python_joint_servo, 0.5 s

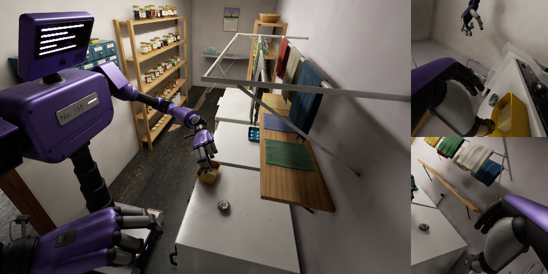R joints 66 96 -62 125 108 -18 -16, 680 -461 350, 47 33 -82, 67 47 57, 80, tips 27 29 218, 41 135 219, 11 136 219, -17 70 115, -37 69 105. L joints 37 47 -43 105 103 -34 -74, 769 158 111, 51 -46 -73, 0 84 -54, 89, tips 26 -24 218, 42 -140 220, 11 -140 219, -17 -70 116, -37 -69 104. Torso joints 504. Camera 922 -715 936, -17 81 -56, 98 22 3
right.servo_j([1.146, 1.670, -1.088, 2.189, 1.887, -0.313, -0.286])
right.gripper.move(0.080)
right.move_thumb(0.027, 0.029, 0.218)
right.move_index(0.041, 0.135, 0.219)
right.move_middle(0.011, 0.136, 0.219)
right.move_ring(-0.017, 0.070, 0.115)
right.move_little(-0.037, 0.069, 0.105)
left.servo_j([0.644, 0.825, -0.752, 1.839, 1.803, -0.588, -1.299])
left.gripper.move(0.089)
left.move_thumb(0.026, -0.024, 0.218)
left.move_index(0.042, -0.140, 0.220)
left.move_middle(0.011, -0.140, 0.219)
left.move_ring(-0.017, -0.070, 0.116)
left.move_little(-0.037, -0.069, 0.104)
torso.move(0.504)

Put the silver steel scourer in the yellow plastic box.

right.servo_j([1.145, 1.671, -1.091, 2.189, 1.891, -0.310, -0.292])
right.move_index(0.041, 0.136, 0.219)
right.move_ring(-0.017, 0.071, 0.115)
left.servo_j([0.647, 0.782, -0.774, 1.955, 1.135, -0.515, -0.510])
left.gripper.move(0.094)
left.move_thumb(0.026, -0.022, 0.218)
left.move_index(0.041, -0.142, 0.220)
left.move_middle(0.011, -0.142, 0.219)
left.move_little(-0.037, -0.068, 0.105)
torso.move(0.505)
